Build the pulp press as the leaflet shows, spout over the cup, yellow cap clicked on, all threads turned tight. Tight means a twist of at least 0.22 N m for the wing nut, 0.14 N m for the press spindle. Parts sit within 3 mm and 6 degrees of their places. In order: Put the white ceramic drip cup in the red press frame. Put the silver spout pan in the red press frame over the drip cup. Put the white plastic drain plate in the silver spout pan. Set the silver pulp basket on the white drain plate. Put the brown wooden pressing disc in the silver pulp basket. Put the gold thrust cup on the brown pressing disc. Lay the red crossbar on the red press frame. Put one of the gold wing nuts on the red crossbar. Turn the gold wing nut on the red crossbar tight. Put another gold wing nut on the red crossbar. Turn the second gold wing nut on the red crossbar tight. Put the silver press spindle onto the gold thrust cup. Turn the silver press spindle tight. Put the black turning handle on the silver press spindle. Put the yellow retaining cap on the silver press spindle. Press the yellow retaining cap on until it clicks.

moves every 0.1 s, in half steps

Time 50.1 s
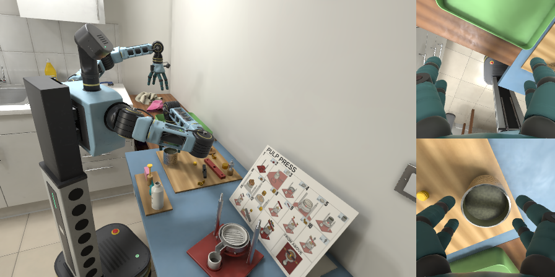C526 R465652520500600500400500508077t518453631i519547631m481547631r481452631e502606454 L432592607500600500575500434112t519566631i519434631m481434631r481566631e361558586

R499542498t500505500i500495500m500495500
Rt500505500i500495500m500495500r500505500
Rt500505500i500495500m500495500r500505500
Rt500505500i500495500m500495500r500505500
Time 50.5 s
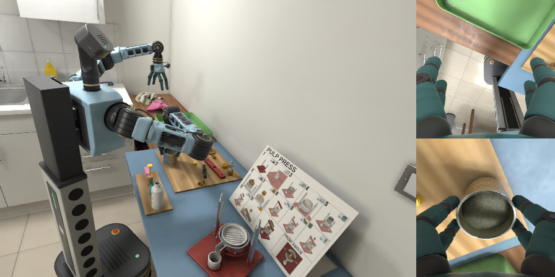C526 R465657520500600500400500508066t519459631i519542631m481542631r481457631e502608454 L432592607500600500575500434112t519566631i519434631m481434631r481566631e361558586

Rt500501500i500499500m500495500r500505500
Rm500501500r500505500
Rm500499500r500501500
Rt500507499i500489499m500489499r500509499
Rt500514498i500479497m500478497r500519497
Rt500518497i500472495m500472495r500526495
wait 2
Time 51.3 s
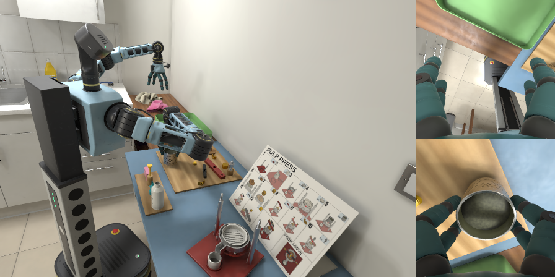C526 R465657520500600500400500508060t519462630i519539631m481539631r481462631e502609453 L432592607500600500575500434112t519566631i519434631m481434631r481566631e361558586

R508472489500502500500
R521446476500504500500
R551420445500512500500
R580410415500518500500
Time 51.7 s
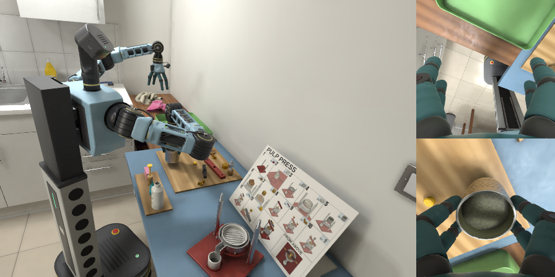C526 R470650516500600500401500511060t519462630i519539631m481539631r481462631e503606450 L432592607500600500575500434112t519566631i519434631m481434631r481566631e361558586

R606408389500522500500
R617410377500524500500
R617412368499526498500
R611414364497526499500
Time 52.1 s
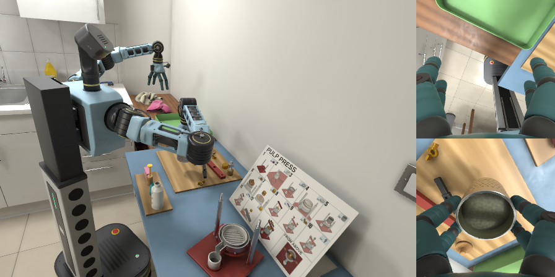C526 R488637498500600501403499524060t519462630i519539631m481539631r481462631e501595426 L432592607500600500575500434112t519566631i519434631m481434631r481566631e361558586

R602412355497528499500
R592412349497528499500
R580412343499528498500
R571412337499526498500e397454393
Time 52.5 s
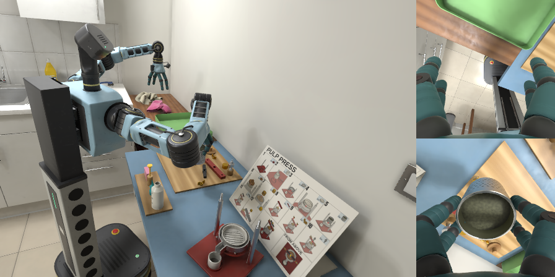C526 R502624475500600501407499538060t519462630i519539631m481539631r481462631e489585404 L432592607500600500575500434112t519566631i519434631m481434631r481566631e361558586

R559412332499526498500
R551414329498526501500e391464420
R545418326498528501500e386452434
R544422324498528501500e385426453
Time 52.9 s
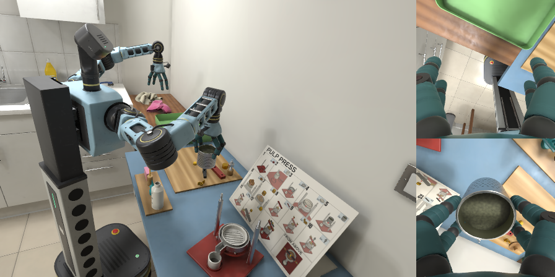C526 R511611450499600501414499550060t519462630i519539631m481539631r481462631e472578390 L432592607500600500575500434112t519566631i519434631m481434631r481566631e361558586

R547426322497526499500e391414470
R552432322496524497500e408408490
R561442322496522497500e437430500
R569454320496522497500
